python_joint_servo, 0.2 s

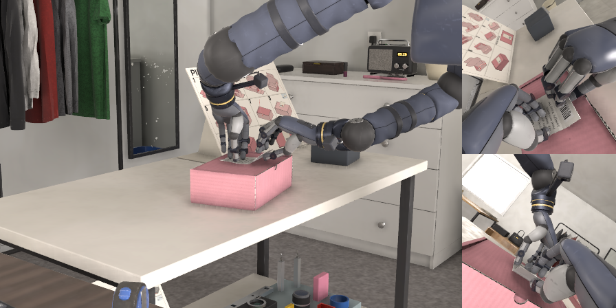R joints 29 23 -82 95 -60 -56 102, 514 24 103, 71 22 -67, 64 20 75, 6, tips 14 35 123, 21 55 125, 5 57 123, -13 55 121, -27 56 109. L joints 57 24 -73 71 79 -56 -29, 566 55 92, -10 7 -99, -38 92 10, 17, tips 15 -29 124, 21 -61 125, 4 -62 124, -12 -66 122, -28 -66 110. Torso joints 789. Base. Camera -440 1198 413, 66 -73 -21, -74 -67 0
right.servo_j([0.505, 0.410, -1.438, 1.650, -1.045, -0.983, 1.779])
right.gripper.move(0.006)
right.move_thumb(0.014, 0.035, 0.123)
right.move_index(0.021, 0.055, 0.125)
right.move_middle(0.005, 0.057, 0.123)
right.move_ring(-0.013, 0.055, 0.121)
right.move_little(-0.027, 0.056, 0.109)
left.servo_j([0.994, 0.425, -1.278, 1.241, 1.380, -0.974, -0.500])
left.gripper.move(0.017)
left.move_thumb(0.015, -0.029, 0.124)
left.move_index(0.021, -0.061, 0.125)
left.move_middle(0.004, -0.062, 0.124)
left.move_ring(-0.012, -0.066, 0.122)
left.move_little(-0.028, -0.066, 0.110)
torso.move(0.789)
base.move(0.000, 0.000, 0.000)

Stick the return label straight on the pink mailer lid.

right.servo_j([0.503, 0.416, -1.437, 1.660, -1.041, -0.984, 1.775])
right.move_thumb(0.014, 0.035, 0.124)
right.move_index(0.021, 0.056, 0.125)
right.move_middle(0.005, 0.057, 0.124)
left.servo_j([0.985, 0.412, -1.287, 1.208, 1.379, -0.975, -0.516])
left.gripper.move(0.027)
left.move_index(0.022, -0.072, 0.128)
left.move_middle(0.004, -0.072, 0.129)
left.move_ring(-0.012, -0.067, 0.122)
